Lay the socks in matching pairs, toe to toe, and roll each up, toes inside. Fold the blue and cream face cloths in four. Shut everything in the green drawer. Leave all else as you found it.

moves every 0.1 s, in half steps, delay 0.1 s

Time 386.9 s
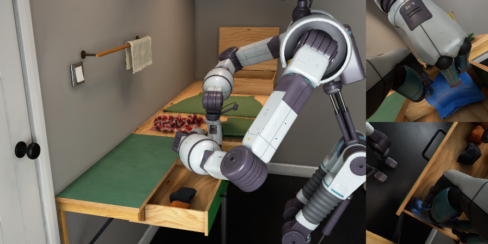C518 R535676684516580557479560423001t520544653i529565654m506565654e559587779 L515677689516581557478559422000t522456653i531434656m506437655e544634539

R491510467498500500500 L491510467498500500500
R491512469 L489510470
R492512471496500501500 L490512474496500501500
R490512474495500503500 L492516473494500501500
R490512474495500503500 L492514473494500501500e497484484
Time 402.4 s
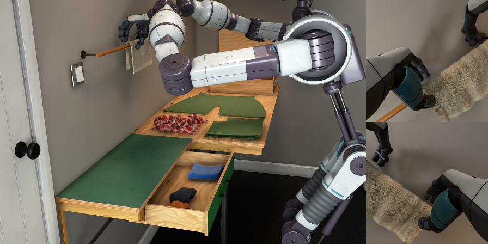C518 R449554770458591505410458511052t521522653i530594654m506594655e596551809 L436555722462591518582542462052t521478653i530406654m506406654e491570600

hold
L500500500
hold
Rt500503500i500499500m500498500 Lt500497500i500501500m500501500
Rt500506500i500496500m500495500 Lt500494500i500505500m500505500
Rt500506500m500495500
Rt500505500i500496500m500495500 Lt500495500i500505500m500505500
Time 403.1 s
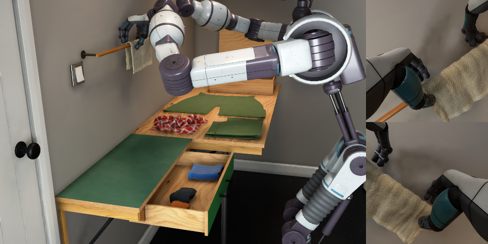C518 R449555770458591505410458511044t521527653i530591654m506590655e596552809 L436556722462591518582542461043t521473653i530410654m506410654e491570600

Rt500504500i500496500m500495500 Lt500496500i500505500m500505500
Rt500504500i500496500m500495500 Lt500496500i500505500m500505500
Rt500504500i500496500m500495500 Lt500496500i500505500m500505500
Rt500504500i500496500m500495500 Lt500496500i500505500m500505500
Rt500504500i500496500m500495500 Lt500496500i500505500m500505500
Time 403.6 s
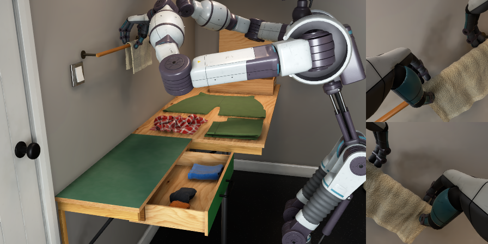C518 R449555770458591505410458511033t522532653i530586654m506584655e596552809 L436556722462591518582542461032t521468653i530416655m506416654e491570600

Rt500504500i500496500m500495500 Lt500496500i500505500m500505500
Rt500504500i500496500m500495500 Lt500496500i500505500m500505500
Rt500505500i500496500m500495500 Lt500495500i500505500m500505500
Rt500505500i500496500m500495500 Lt500495500i500505500m500505500
Rt500505500i500496500m500494500 Lt500495500i500506500m500505500
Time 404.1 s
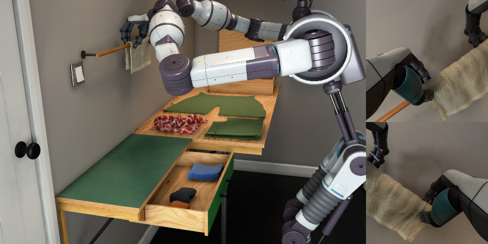C518 R449555770458591505410458511021t522537654i530580654m506576655e596552809 L436556722462591518582542462020t521464654i530422655m506424654e491570600

Rt500506499i500496500m500494499 Lt500494500i500507500m500505500
Rt500504499i500495500m500493499 Lt500497499i500503499m500506499
Rt500503499i500494500m500498499 Lm500507499
Ri500493499 Lt500495499i500505499m500502499
Rt500506499i500497499m500496498 Lt500491498i500509498m500503498
